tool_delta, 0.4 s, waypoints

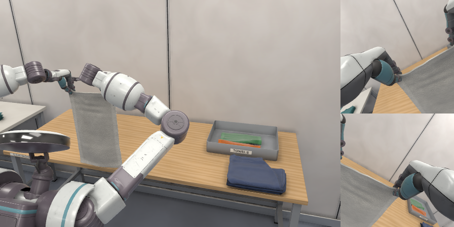R -331 507 1471, 9 91 41, 26 -42 87, 0, tips 22 46 154, 29 64 155, 6 63 154. L -551 509 1533, 18 90 40, -26 43 -86, 0, tips 22 -47 154, 31 -64 155, 6 -61 154. Base. Camera 1799, -1 40 92, 100 2 0

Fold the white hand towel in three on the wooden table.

R501500500500500500501t502522492i499485494m501494498 L499500501500500500500t501479493i498516494m501505498 B500500500
